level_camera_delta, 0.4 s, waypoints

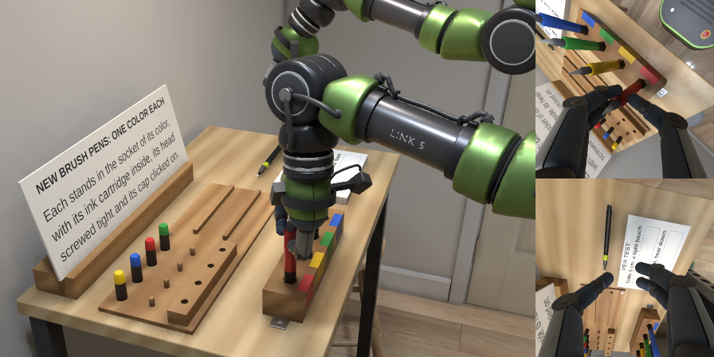R 55 446 1157, 0 100 -1, 100 0 -8, 30, tips 0 -24 145, 12 23 147, -12 23 146. L 38 469 711, -10 87 48, 17 49 -85, 9, tips 0 13 145, 12 -12 146, -12 -15 147. Base. Camera 585, 0 47 88, 100 -1 0

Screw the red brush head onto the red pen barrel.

R500500500500500500501t500500500i500501500m500500500 L496501501500613501491t500490496i500506498m500512495 B500500500
